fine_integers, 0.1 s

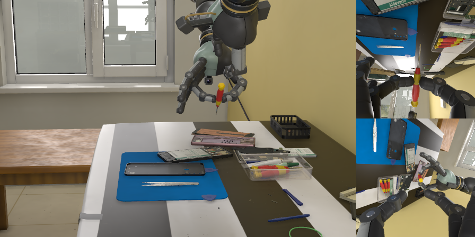R 447 -121 946, -3 74 -67, -30 63 71, 30, tips 0 -25 145, 23 101 131, 0 23 147, -23 101 131. L 454 18 842, 0 -70 -72, 100 0 0, 6, tips 0 14 129, 23 -78 145, 0 -10 130, -23 -78 145. Base. Camera 322 -1054 1051, 4 97 -22, 100 -4 0
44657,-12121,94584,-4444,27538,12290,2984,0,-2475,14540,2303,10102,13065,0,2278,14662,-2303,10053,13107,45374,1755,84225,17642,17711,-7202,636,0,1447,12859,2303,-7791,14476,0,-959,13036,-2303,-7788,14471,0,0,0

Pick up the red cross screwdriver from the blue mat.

45106,-9164,93945,-2331,28032,12893,3006,0,-2487,14534,2303,10323,12849,0,2234,14658,-2303,10320,12850,45414,2020,84308,17575,17636,-7263,0,0,906,12529,2303,-7761,14490,0,-2,12491,-2303,-7861,14465,0,0,-1
